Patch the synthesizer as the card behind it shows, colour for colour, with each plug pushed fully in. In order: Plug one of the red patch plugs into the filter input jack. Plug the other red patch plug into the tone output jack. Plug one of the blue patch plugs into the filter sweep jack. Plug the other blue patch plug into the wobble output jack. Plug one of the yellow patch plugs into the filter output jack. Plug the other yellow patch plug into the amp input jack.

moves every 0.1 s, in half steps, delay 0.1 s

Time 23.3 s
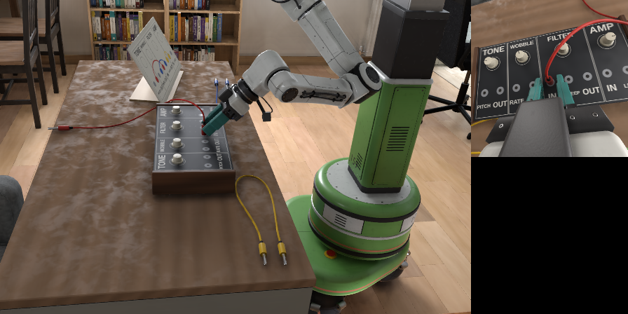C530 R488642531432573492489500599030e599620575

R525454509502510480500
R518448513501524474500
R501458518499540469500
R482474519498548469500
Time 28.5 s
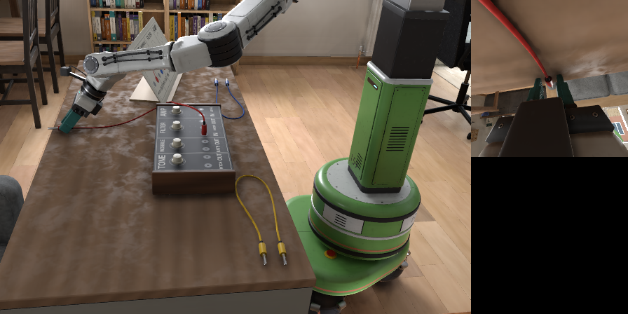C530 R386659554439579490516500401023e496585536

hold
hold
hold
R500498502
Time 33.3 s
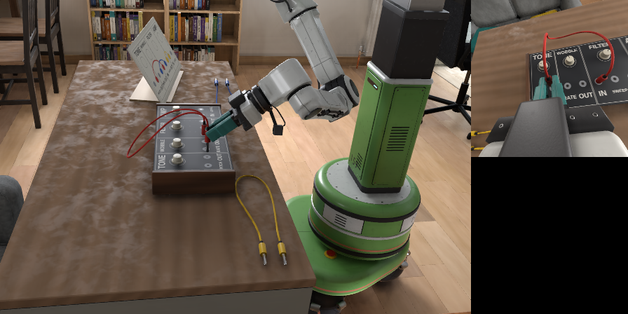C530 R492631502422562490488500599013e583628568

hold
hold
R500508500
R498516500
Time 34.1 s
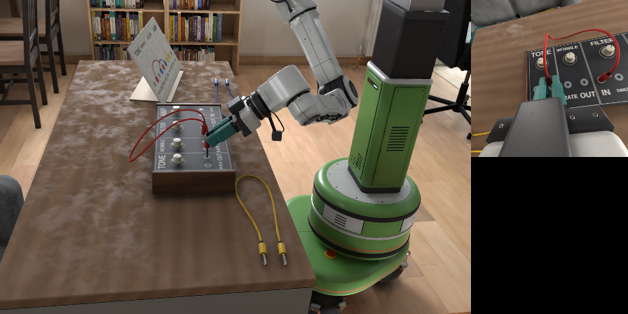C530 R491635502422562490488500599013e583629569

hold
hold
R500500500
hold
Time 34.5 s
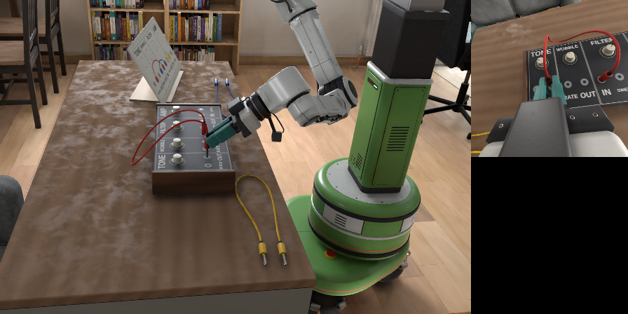C530 R491636502422562490488500599013e583629569

hold
hold
hold
hold
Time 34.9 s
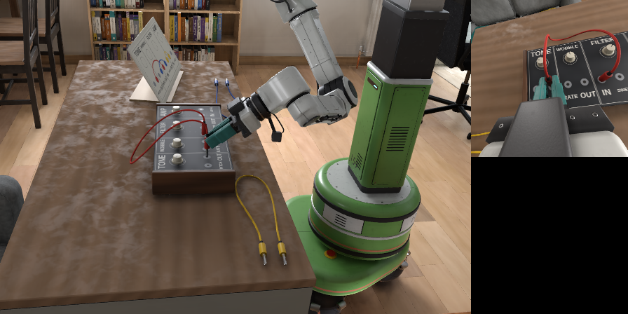C530 R491636502422562490488500599013e583629569

hold
hold
hold
hold
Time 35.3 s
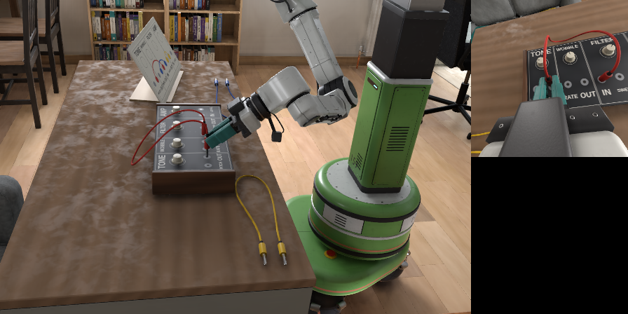C530 R491636502422562490488500599013e583629569

R500508500
R500516500
R500520500
R500520500
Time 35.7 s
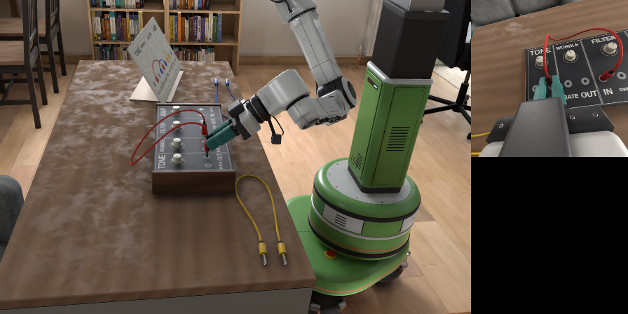C530 R492638502422562490488500599013e582630571

R500522500
R500518500
R500522500
R498524500
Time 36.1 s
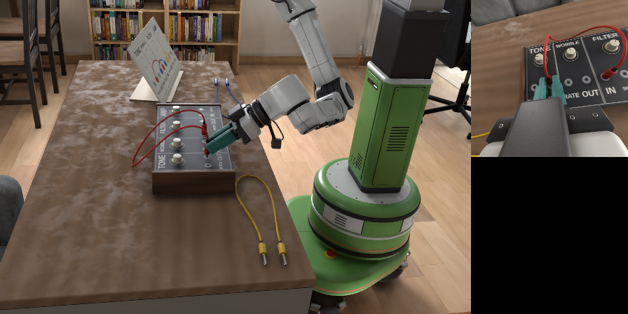C530 R492641502421561490488500599013e581632573

R500520500
R500518500
hold
hold
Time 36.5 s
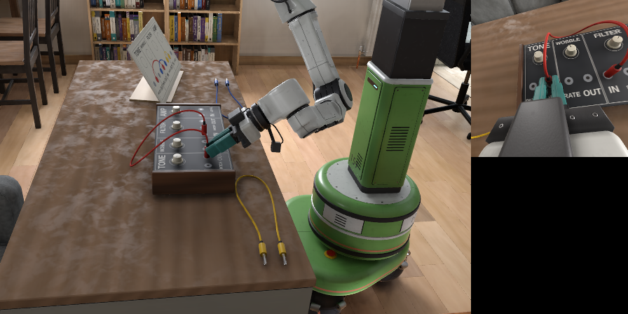C530 R492642502421561490488500599013e580633573

R498506500
R498500500
R500498500
R500498500
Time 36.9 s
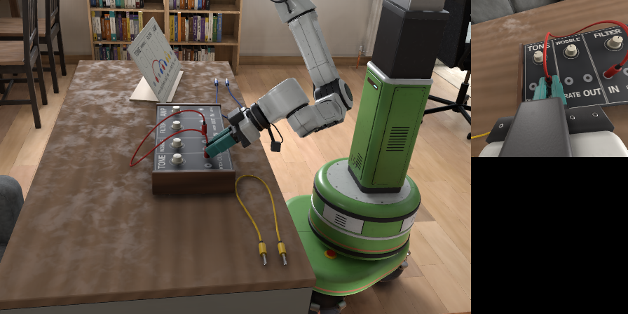C530 R492642502422562490488500599013e581632573

hold
hold
R500498500500502500517
hold
R500498500500500500500
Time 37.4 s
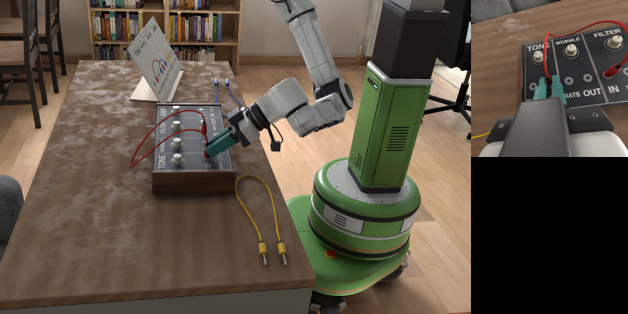C530 R492642502422562491489500599013e581632572

hold
hold
hold
hold
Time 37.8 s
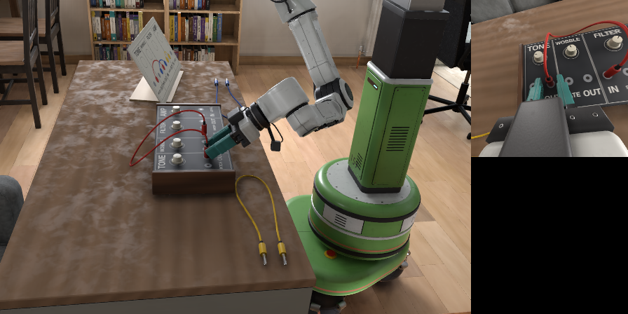C530 R492642502422562491488500599030e581632572

hold
R517478507502498490500
R534456516504496478500e541460475
R543448540506486465500e554446473
R543456567510478457500e551446477
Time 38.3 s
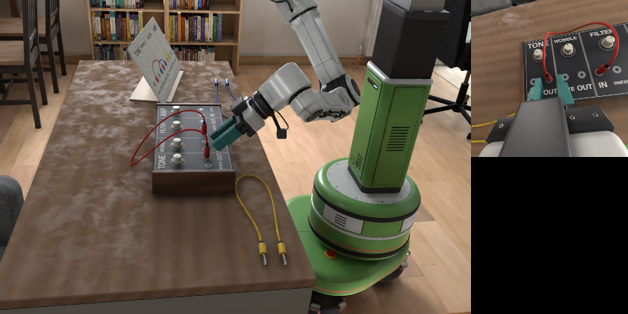C530 R497635506433573489483500599030e588625568

R533474589512470455500
R520494601514464456500
R510504614516462458500e503468464
R506508621519462463500e505438440
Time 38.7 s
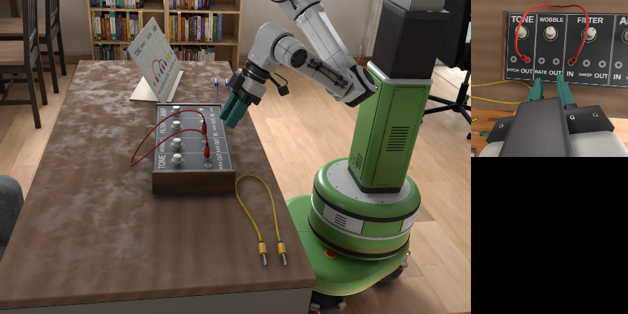C530 R503632527463591483459500591030e592617563

R505510627521462465500e501412417
R507510631523462465500e478402400
R504508633526464470500e453404400
R504506633527466472500e430416406
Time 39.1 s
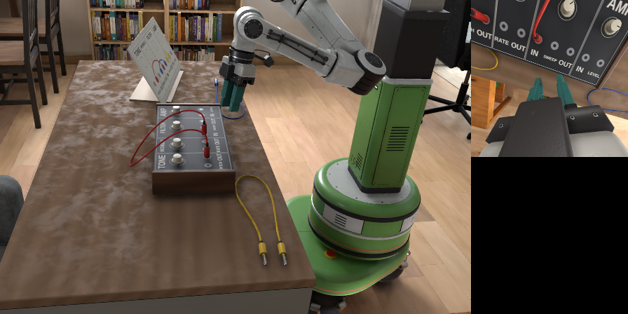C530 R504634554489599491435500576030e589598545

R504504635527466474500e412426415
R502502636529466477500e398434426
R502502636530466479500e394454444
R499504638532466479500e400510470
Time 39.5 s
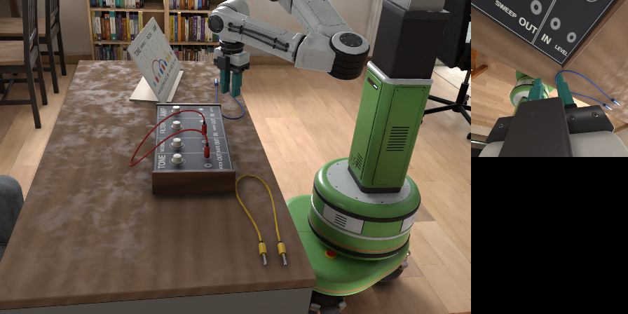C530 R505635582507599509418500557030e568585529

R499504638534466482500e413560498
R497504640533466484500
R495506639535466486500
R496510635535466488500
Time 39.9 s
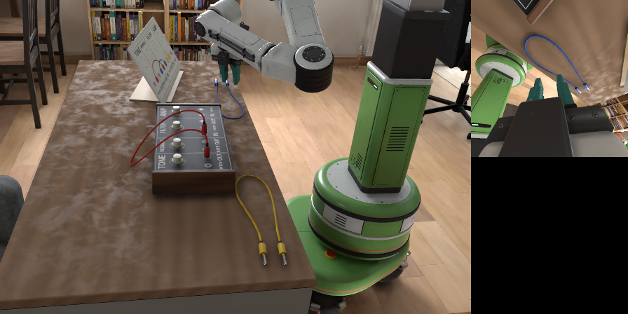C530 R505636607513594530408500538030e554595529

R495514627534466492500e480578543
R492518623534468494500e468518508
R492522621535466496500e469502501
R492530623537464497500e502544531
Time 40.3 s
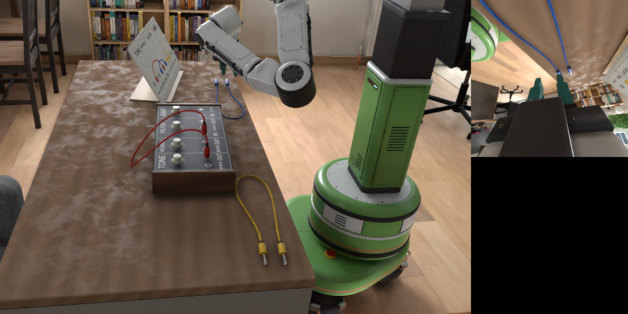C530 R504640637507582557401500511030e544609535

R491530606533468500500
R492528580524476502500
R494518546516484503500
R497508518
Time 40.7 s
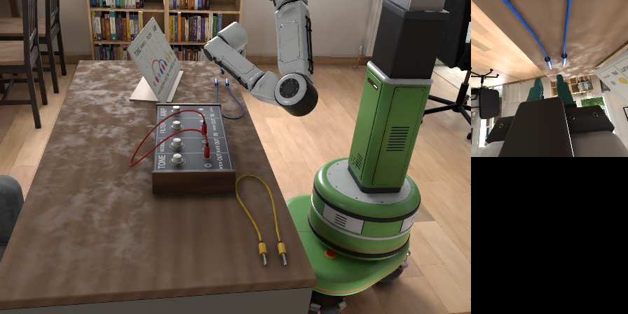C530 R502646654495570571400500493030e550620544

hold
hold
R499510504
R501522508
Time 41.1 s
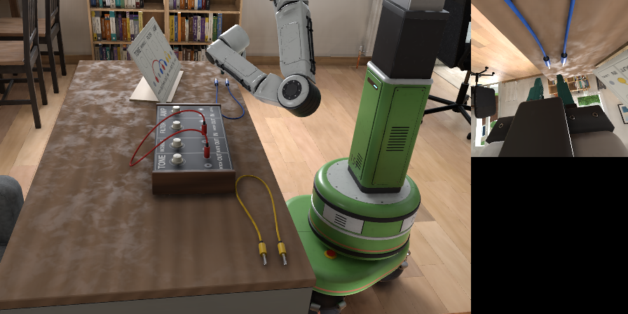C530 R502647655494570572400500492030e550620545

R500534512
R499540514
R497540514
R498534512
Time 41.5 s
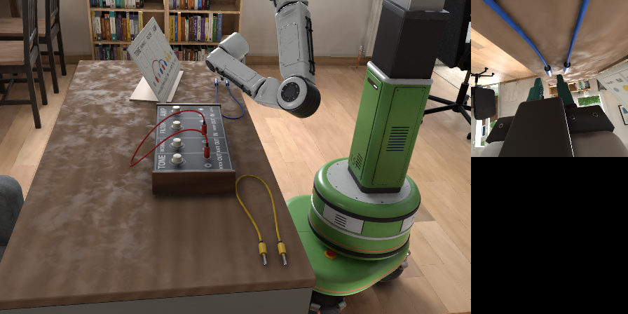C530 R502655658494569572400500492030e550622546

R500524510
R501516506
R499508504
hold
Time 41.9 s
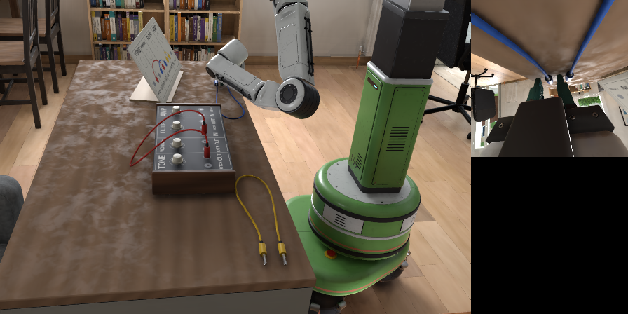C530 R502659659494569572400500492030e550624548

hold
hold
R500500500500500500470
hold
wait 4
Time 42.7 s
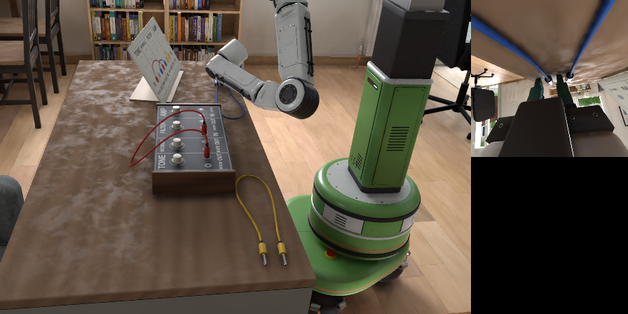C530 R502659659494569572400500492020e550624548

hold
hold
R501486496496504499500
R502462488490512500500
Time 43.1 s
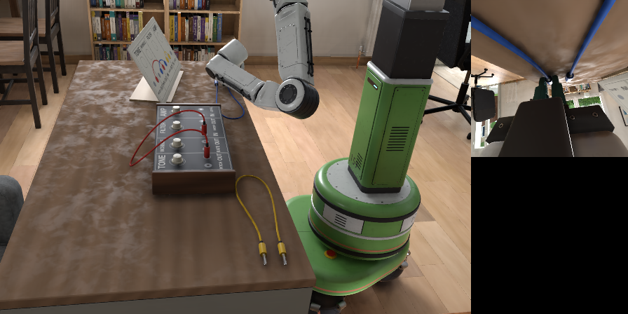C530 R502659659495570571400500493013e549624548

R503444474484524501500
R503440452480538500500
R504446436479548502500
R503454427481552503500
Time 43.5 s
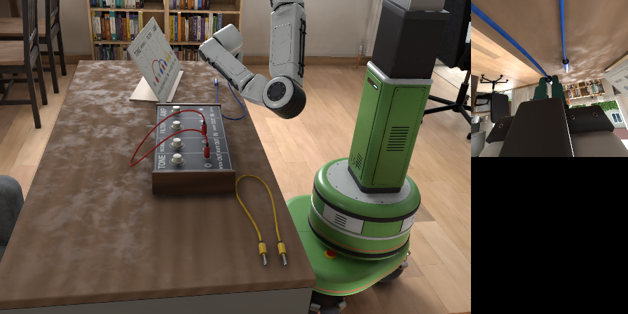C530 R502647651508578562401499514013e534619543

R503462419481554505500e436436460
R500470409478552508500
R501474396477550512500
R502478387475548516500
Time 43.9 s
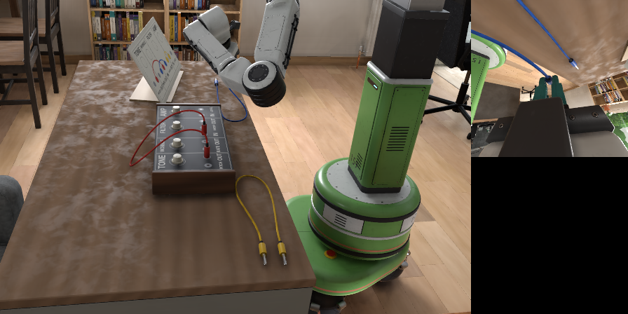C530 R503640633524587543413499550013e524604534

R502480378474546520500
R503484374474542522500
R503486370475540524500
R501486370477538528500
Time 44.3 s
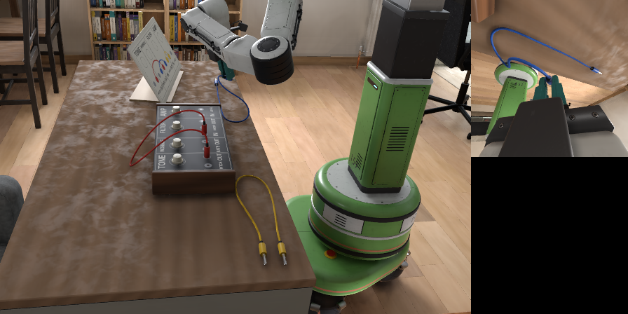C530 R503636607520596519434499575013e536584524

R501486372478534531500
R499488374478532531500
R496490375480532533500e664432528
R492488375481532537500e673446552
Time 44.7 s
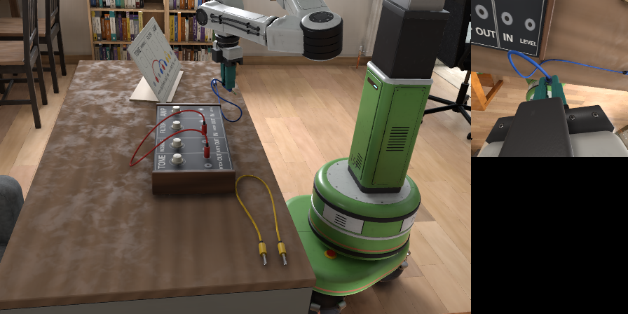C530 R502633580501600501456499590013e568568525

R487490380484532542500e667472575
R480492389485530546500e651502588
R472494399487526550500e622526591
R463496412486520552500e593544582
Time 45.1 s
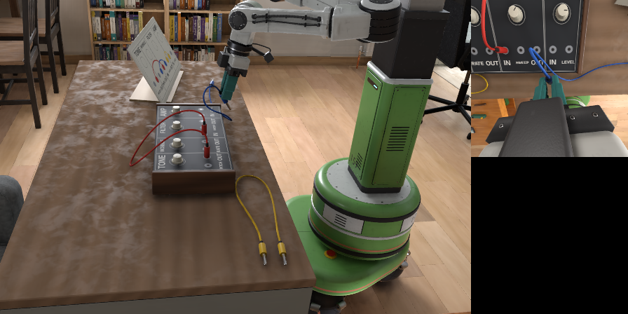C530 R499631555470595494477499597013e599566542

R460498432489514551500e562560570
R458500454492510545500e539570556
R460502472493506537500
R468502488497502526500
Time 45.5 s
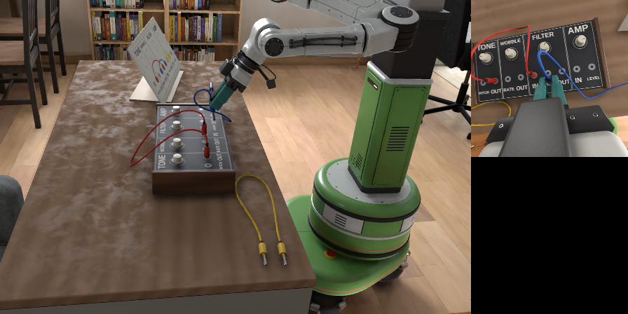C530 R491631542439579492487500599013e609579554

R480500496499500516500
R492500501
hold
hold
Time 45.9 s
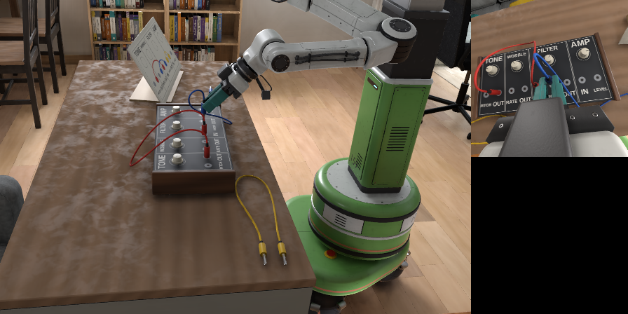C530 R488631541432573491488500599013e610583556

R498510502
R498520502
R498524502
R500520500
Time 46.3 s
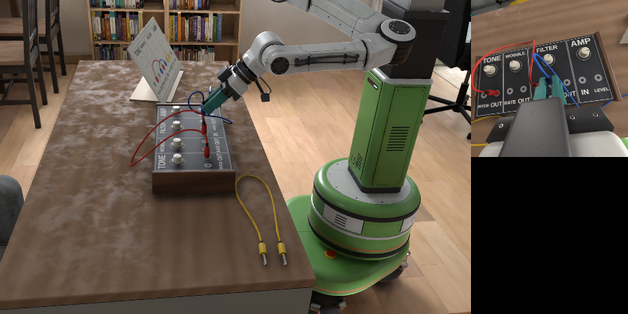C530 R487634541432573492488500599013e609585557

R500512500
hold
hold
hold
